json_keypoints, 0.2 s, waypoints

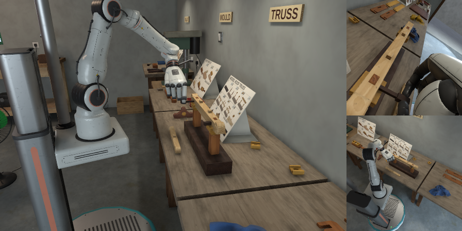R 511 43 192, 7 -4 -100, -29 -96 2, 0, tips 25 52 154, 26 82 156, 9 64 89, -14 61 79, -31 59 72. Base. Camera -18 -1046 592, 37 86 -36, 91 -41 -2
{"arm": {"points": [502.9, 48.2, 312.0, 514.2, 52.5, 192.2, 508.4, 33.4, 192.7], "thumb": [25.1, 51.7, 154.3], "index": [26.1, 82.0, 155.9], "middle": [9.2, 64.0, 88.7], "ring": [-14.2, 61.0, 79.3], "little": [-31.3, 59.4, 72.1]}, "base": [0.0, 0.0, 0.000]}

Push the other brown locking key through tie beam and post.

{"arm": {"points": [506.1, 47.1, 311.3, 518.0, 51.1, 191.5, 512.2, 31.9, 192.0], "thumb": [26.3, 57.9, 152.0], "index": [27.1, 76.1, 153.2], "middle": [9.2, 64.0, 88.6], "ring": [-14.4, 61.4, 78.9], "little": [-30.5, 59.0, 71.9]}, "base": [0.0, 0.2, 0.000]}
